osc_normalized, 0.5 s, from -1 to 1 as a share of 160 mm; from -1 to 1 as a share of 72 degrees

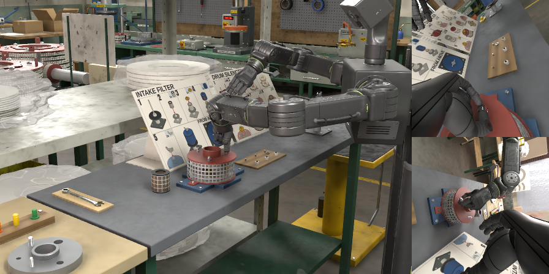R 491 -125 232, 53 -8 -84, 16 99 0, 72, tips 13 -3 104, 18 82 105, 4 81 105, -11 82 102, -23 82 89. L 506 56 89, 0 0 -100, 0 100 0, 4, tips 15 -27 90, 15 -49 92, 6 -37 53, -8 -36 47, -18 -35 43. Base. Camera 388 1690 614, 11 -95 -28, -99 -12 1

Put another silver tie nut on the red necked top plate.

[0.002, 0.002, -0.001, 0.000, 0.000, 0.000, -0.79, 0.000, 0.000, 0.000, 0.000, 0.000, 0.000, 0.000, 0.000, 0.000, 0.000, 0.000, 0.000, 0.000, 0.000, 0.000, -0.002, 0.000, -0.001, 0.001, -0.006, 0.021, 0.78, -0.001, 0.010, 0.000, -0.005, -0.029, 0.000, 0.000, 0.000, 0.007, 0.000, 0.007, 0.008, -0.002, 0.000, 0.006, 0.000, 0.000, 0.000]
